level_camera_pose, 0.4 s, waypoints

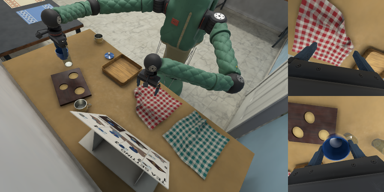R -438 652 750, -5 100 -5, -76 0 65, 71. L 101 686 536, 0 100 0, -86 0 51, 110. Base. Camera 1618, 10 81 57, 99 -12 0
R390663438495600495424500565071 L525671384500600500414500551110 B500500500

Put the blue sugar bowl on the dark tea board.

R392664412494600493424500565062
